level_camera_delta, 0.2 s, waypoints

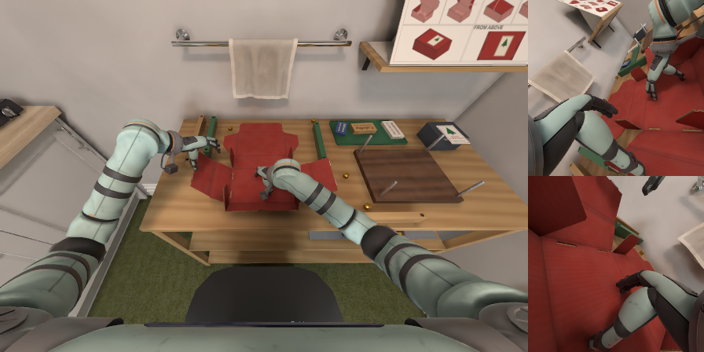R -1 570 368, -2 100 3, -53 -4 85, 81, tips 13 -9 102, 18 89 104, 3 86 105. L -184 436 383, 12 99 12, -69 17 -70, 81, tips 12 12 103, 18 -81 105, 3 -84 105. Base. Head 0 50. Camera 583, 0 82 58, 100 0 0

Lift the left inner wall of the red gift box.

R502511499498501499488t503503500i500499501m499496503 L498491512498510502490t500499500i500511500m500512500 B500500500
